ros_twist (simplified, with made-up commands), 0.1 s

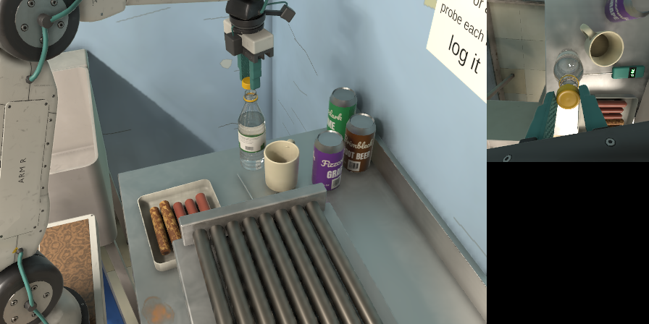R 732 291 242, 0 0 -100, 29 -96 0, 30. Camera 499 -582 846, 17 71 -68, 96 -27 -4

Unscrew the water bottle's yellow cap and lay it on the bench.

twist: {linear: {x: -0.133, y: 0.003, z: -0.010}, angular: {x: 0.00, y: 0.00, z: -0.44}}
gripper: {position: 0.000}
